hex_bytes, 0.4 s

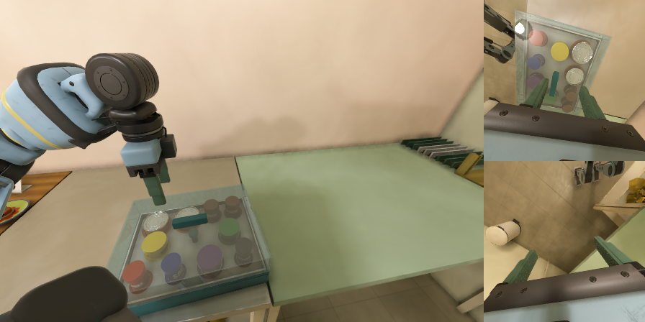R 423 116 -92, 0 100 0, -87 0 49, 110. L -169 242 278, 0 100 0, -23 0 97, 60. Base. Head 30 32. Camera 453, 0 53 85, 100 0 0

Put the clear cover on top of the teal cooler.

done
